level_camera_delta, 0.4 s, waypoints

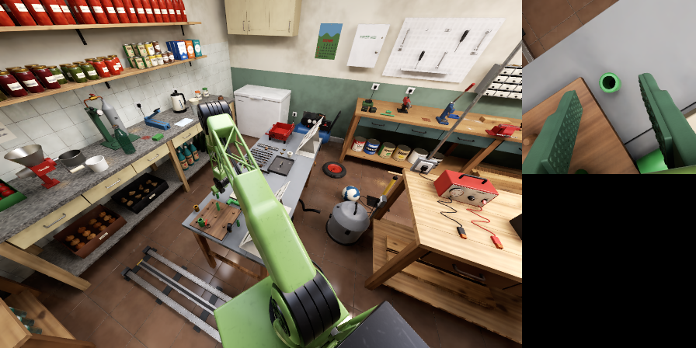R -325 968 871, -35 87 34, 70 0 71, 54. Base. Camera 1041, 0 67 74, 100 0 0

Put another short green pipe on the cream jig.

R482548519500500499497 B500500500
